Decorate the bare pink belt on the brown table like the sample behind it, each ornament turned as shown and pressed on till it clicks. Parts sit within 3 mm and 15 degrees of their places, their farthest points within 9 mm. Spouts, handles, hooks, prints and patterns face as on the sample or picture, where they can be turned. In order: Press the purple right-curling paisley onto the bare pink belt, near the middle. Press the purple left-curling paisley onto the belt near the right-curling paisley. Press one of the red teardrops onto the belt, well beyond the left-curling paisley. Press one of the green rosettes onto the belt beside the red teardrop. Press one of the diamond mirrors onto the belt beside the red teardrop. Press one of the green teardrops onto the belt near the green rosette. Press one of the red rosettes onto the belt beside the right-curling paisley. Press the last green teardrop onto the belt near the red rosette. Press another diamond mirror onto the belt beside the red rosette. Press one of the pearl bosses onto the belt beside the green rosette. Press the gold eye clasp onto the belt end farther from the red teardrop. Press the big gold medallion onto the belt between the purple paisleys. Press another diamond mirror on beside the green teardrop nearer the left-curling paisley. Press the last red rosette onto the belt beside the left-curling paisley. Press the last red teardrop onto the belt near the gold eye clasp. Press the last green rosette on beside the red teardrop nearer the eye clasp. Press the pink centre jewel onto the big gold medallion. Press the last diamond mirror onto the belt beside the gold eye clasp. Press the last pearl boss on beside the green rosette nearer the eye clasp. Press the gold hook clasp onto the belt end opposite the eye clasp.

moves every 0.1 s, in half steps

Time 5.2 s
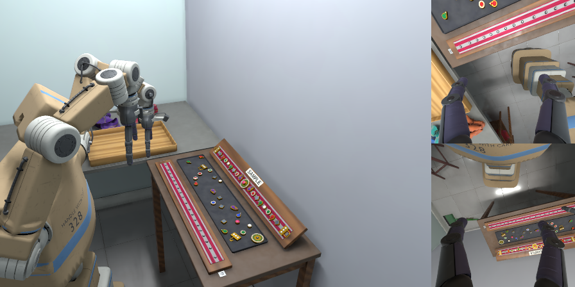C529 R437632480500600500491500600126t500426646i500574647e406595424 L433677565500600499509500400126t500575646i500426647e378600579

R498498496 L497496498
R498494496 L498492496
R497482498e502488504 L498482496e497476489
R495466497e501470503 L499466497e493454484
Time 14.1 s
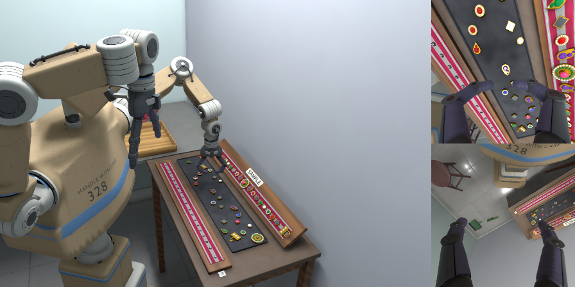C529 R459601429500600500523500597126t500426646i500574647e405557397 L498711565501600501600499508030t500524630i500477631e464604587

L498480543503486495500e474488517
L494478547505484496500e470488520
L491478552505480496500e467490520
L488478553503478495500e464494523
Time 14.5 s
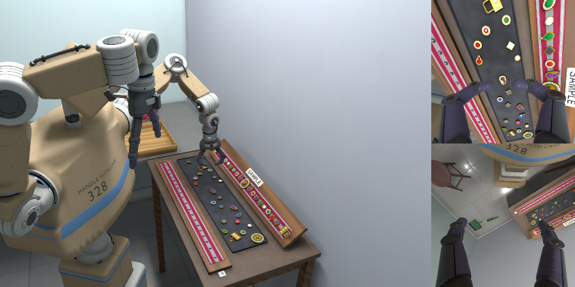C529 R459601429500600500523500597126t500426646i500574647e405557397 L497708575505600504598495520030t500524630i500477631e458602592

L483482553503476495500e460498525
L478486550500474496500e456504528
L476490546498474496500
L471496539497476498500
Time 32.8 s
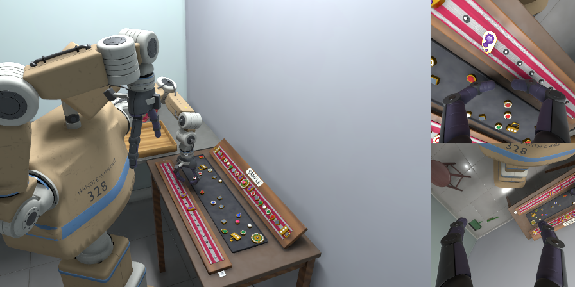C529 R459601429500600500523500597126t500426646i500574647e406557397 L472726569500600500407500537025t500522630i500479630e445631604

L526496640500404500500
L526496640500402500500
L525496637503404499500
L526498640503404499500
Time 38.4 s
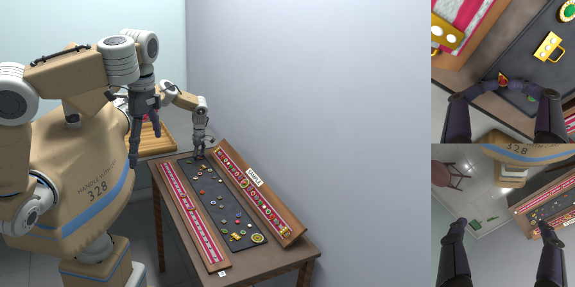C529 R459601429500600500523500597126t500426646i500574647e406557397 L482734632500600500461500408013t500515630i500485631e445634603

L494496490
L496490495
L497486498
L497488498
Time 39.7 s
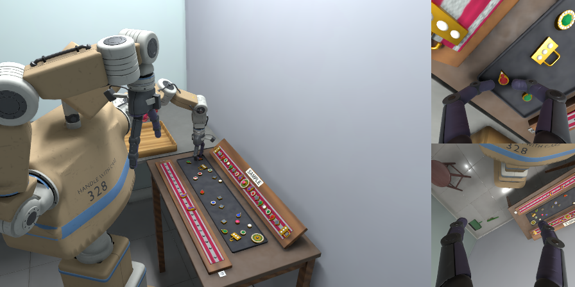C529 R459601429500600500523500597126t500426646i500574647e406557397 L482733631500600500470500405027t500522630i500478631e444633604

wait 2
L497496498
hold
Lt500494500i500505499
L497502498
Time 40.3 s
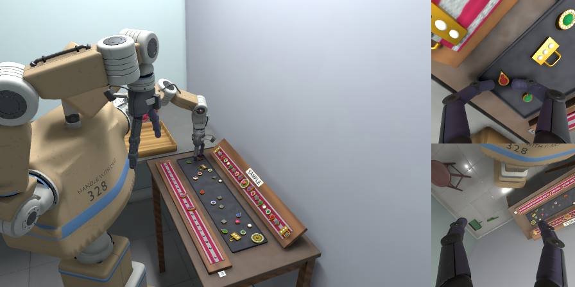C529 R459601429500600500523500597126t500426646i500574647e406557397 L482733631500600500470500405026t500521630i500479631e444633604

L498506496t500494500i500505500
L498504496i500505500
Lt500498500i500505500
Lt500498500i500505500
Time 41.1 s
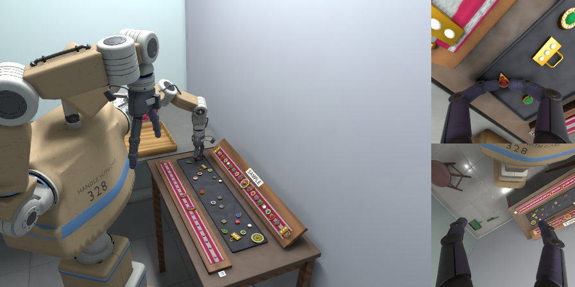C529 R459601429500600500523500597126t500426646i500574647e406557397 L482734631500600500470500405013t500516630i500487630e444634604

L497472498
L494462494500508500500t500495498i500507497
L489460487500522500500t500495498i500508497
L477466473500546500500t500494497i500509496
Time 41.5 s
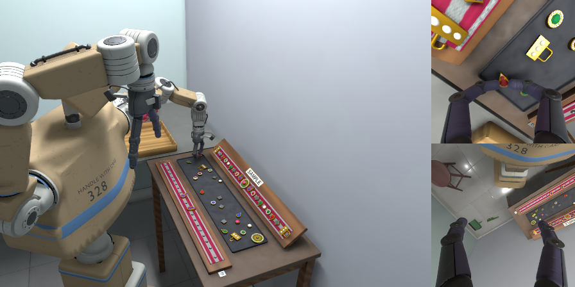C529 R459601429500600500523500597126t500426646i500574647e406557397 L482729630500600500466500406013t500516630i500487630e440631605

L465474461500570500500t500493497i500510495
L457486454500588500500i500511494
L454492448500600500500t500492496i500512494
L453496445500604500500t500491495i500513493e452492507
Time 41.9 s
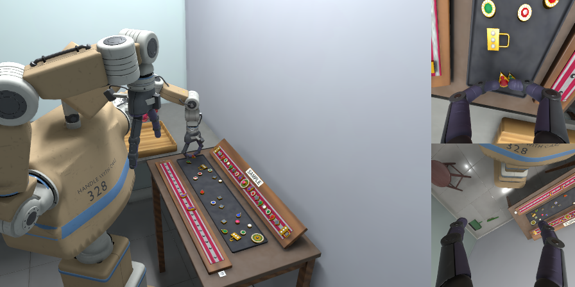C529 R459601429500600500523500597126t500426646i500574647e406557397 L474725621500600501418501443013t500516630i500487631e429627608

L455496446499602502500e458494506
L453498445499604502500t500490494i500514492e461490503
L452498447499604502500e464486502
L451498444497606501500
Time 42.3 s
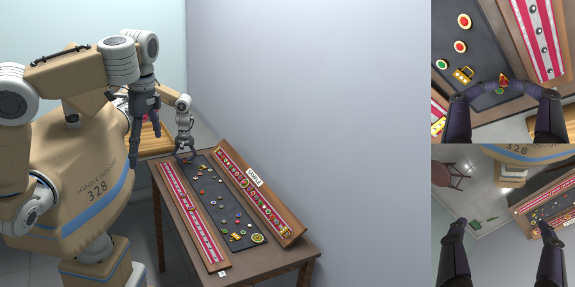C529 R459601429500600500523500597126t500426646i500574647e406557397 L464726610500600501401500514012t500516630i500487631e420625609

L453496445497604501500
L453496445500606500500t500491495i500513493
L452498447500604500500
L455498451499596502500e480492498
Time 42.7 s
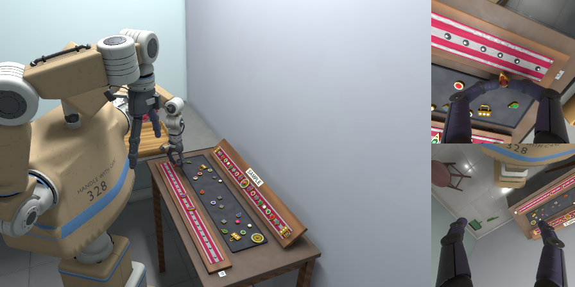C529 R459601429500600500523500597126t500426646i500574647e406557397 L455726599501600501437500577012t500516631i500487631e414621609

L462500457499584502500
L474502469500560500500i500512493
L483504481498534499500
L491504492498514499500t500492495i500512494
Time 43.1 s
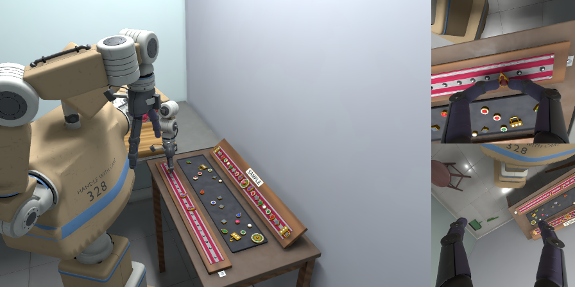C529 R459601429500600500523500597126t500426646i500574647e406557397 L449726593500600500477500597012t500516631i500487631e412620608

L497502498
hold
hold
hold
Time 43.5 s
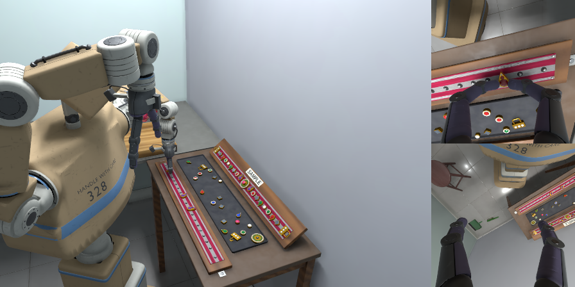C529 R459601429500600500523500597126t500426646i500574647e406557397 L449727593501600500478500598012t500516630i500487631e412620608

L498502496500508500500i500511494
L499508497500514500500
L499510497
L499510497
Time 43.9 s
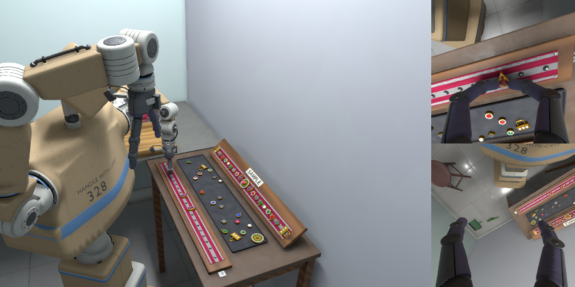C529 R459601429500600500523500597126t500426646i500574647e406557397 L449729592500600499485501599012t500516630i500487631e413621608

L497508498
L498508499
L498512499
L498518499
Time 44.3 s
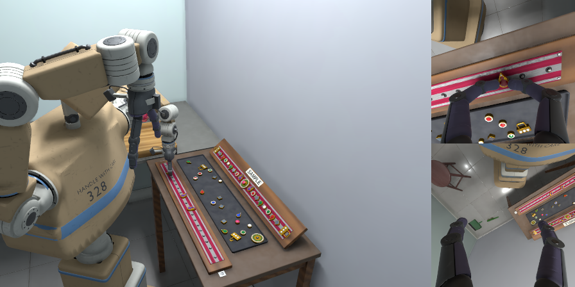C529 R458601429500600500523500597126t500426646i500574647e406557397 L449731592501600500485500599013t500516629i500486630e414621609

L498518499500502500500t500490495i500515493
Lt500487494i500520489
L497512498500500500500t500484492i500524486
Lt500483492i500525485
Li500526485
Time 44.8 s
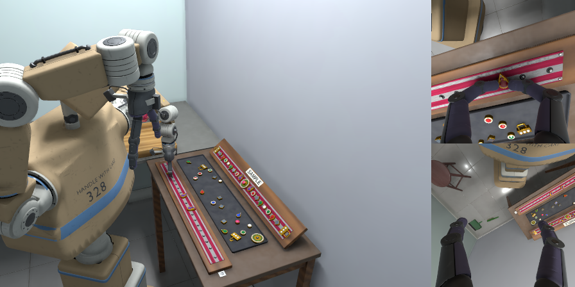C529 R459601429500600500523500597126t500426646i500574647e406557397 L449732592501600500485500599013t500516628i500486629e415621609

L497510498t500487494i500520489
L497502498t500495498i500508497
L497494498t500501500i500499500
L497488498t500503500i500497500
L500482500t500506501i500495500
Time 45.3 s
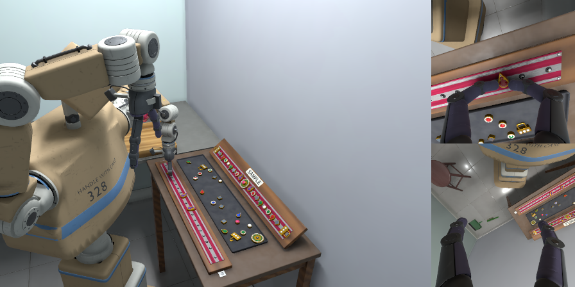C529 R459601429500600500523500597126t500426646i500574647e406557397 L449731592500600500485500599014t500517628i500485629e414621609

L511476502t500506501i500492501
L528476504500502500500t500504501
L564480514500504500500t500502501
L598488522500508500500i500498501
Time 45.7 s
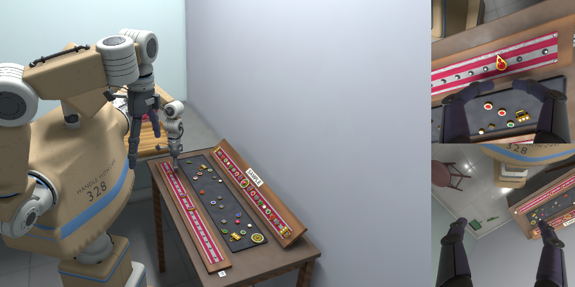C529 R458601429500600500523500597126t500426646i500574647e406557397 L459727595501600500487501599028t500523630i500478630e417621609

L626492529502510501500
L634496531502510501500
L631500529500508500500
L615508525501508498500
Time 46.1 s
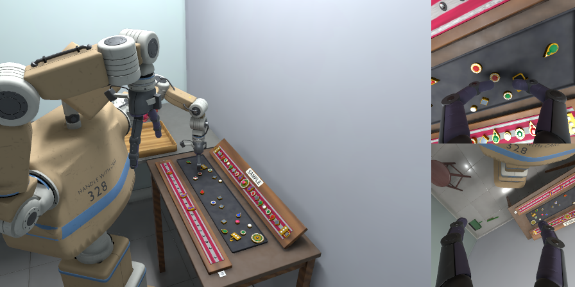C529 R459601429500600500523500597126t500426646i500574647e406557397 L486727601500600499493501600029t500523630i500477631e437629606

L582516518503506499500
L549524512
L522524506503502499500
L512520503
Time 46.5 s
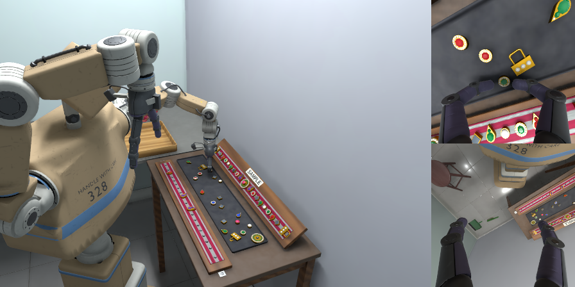C529 R459601429500600500523500597126t500426646i500574647e406557397 L496732603499600499496501600029t500523630i500477631e449634602

hold
hold
hold
L498504499501500498500t500494500i500505500
L498508499
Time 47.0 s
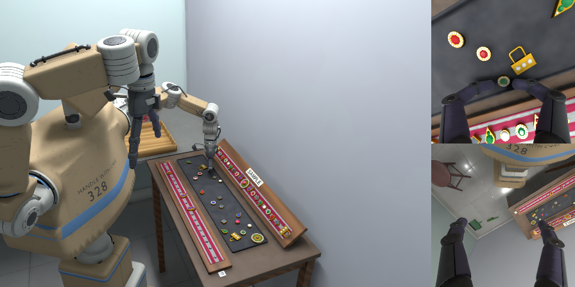C529 R459601429500600500523500597126t500426646i500574647e406557397 L496733603500600500496500600027t500522630i500478631e450635601

L498506499i500505500
Lt500497500i500505500
Li500505500
Lt500498500
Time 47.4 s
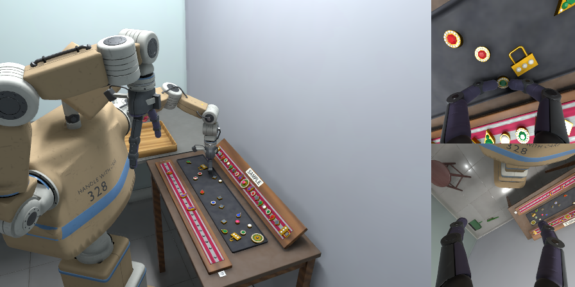C529 R459601429500600500523500597126t500426646i500574647e406557397 L497735603500600500496500600016t500517630i500484631e450636601

Lt500499498i500505497
L497496501
L498486499t500497498i500506497
L495472497
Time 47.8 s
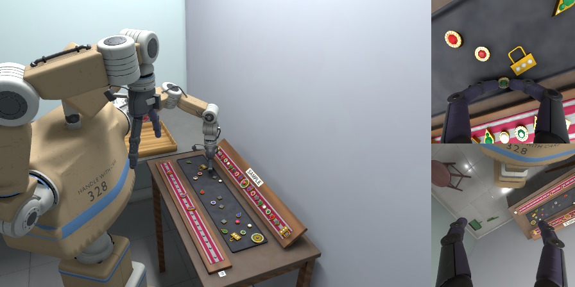C529 R459601429500600500523500597126t500426646i500574647e406557397 L497733604500600500496500600016t500517630i500485630e450636601

L488462493500506500500t500495498i500506498
L476460489500514500500i500507497
L452466479500528500500t500495497i500508496
L425476470500542500500t500494497i500510495
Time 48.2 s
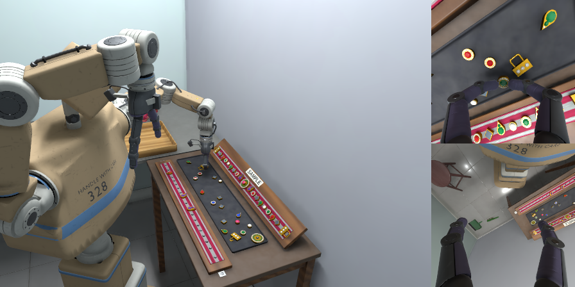C529 R459601429500600500523500597126t500426646i500574647e406557397 L490727601500600500510500599015t500517630i500485630e444632604

L405486461500556500500
Re505500503 L394494455499562502500t500493497i500511495e426476520
L391496453499564502500t500492496i500512494
L393498454499564502500i500513494
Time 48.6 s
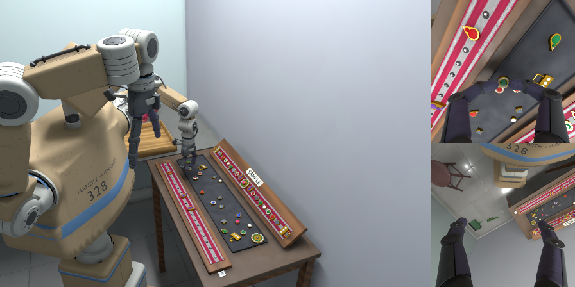C529 R459601429500600500523500597126t500426646i500574647e406557397 L469725592500600501551499586015t500517630i500485631e429626608

L398500457499560502500t500491495i500514493
L414500462497552501500i500515492
L439502474497536501500t500490494
L462504485500520500500t500489494i500516491
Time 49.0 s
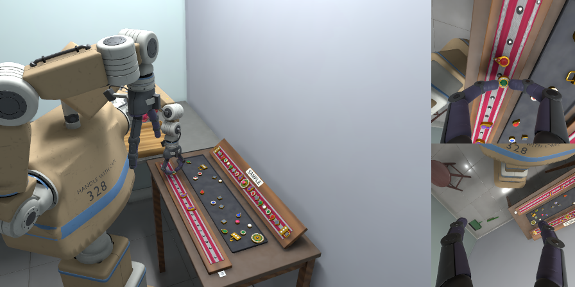C529 R459601429500600500523500597126t500426646i500574647e406557397 L453726586500600500576500565015t500517630i500485631e419622609

L482504492500508500500
L495502497t500490494i500515491
L498500499i500515492
Lt500491495i500514492
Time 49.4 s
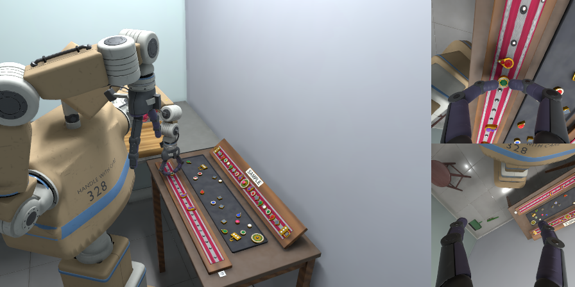C529 R459601429500600500523500597126t500426646i500574647e406557397 L452727585500600500577500563015t500517630i500485631e418622609

hold
hold
L498502499i500513493
L500506500
L501510498
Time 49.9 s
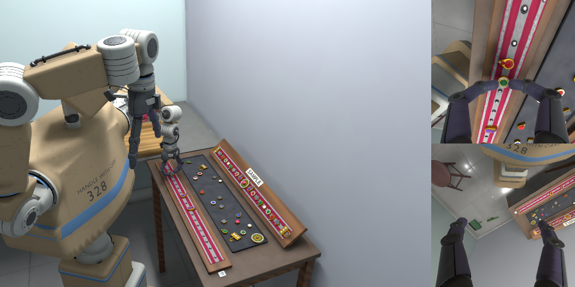C529 R459601429500600500523500597126t500426646i500574647e406557397 L452728585500600500577500563015t500517630i500485631e419622609

L499510497
L497508498
L498508499
L498512499
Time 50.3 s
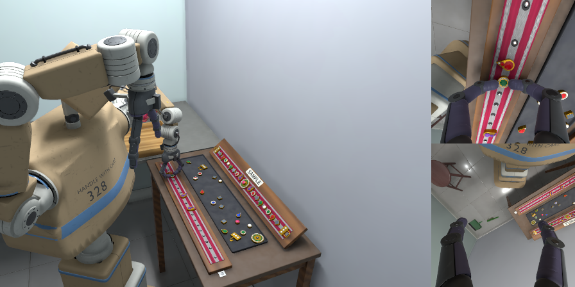C529 R459601429500600500523500597126t500426646i500574647e406557397 L452731585500600500577500563015t500517630i500485631e420623609

L498518499
Lt500490495i500516492
L498514499t500487494i500521490
Lt500484492i500525486
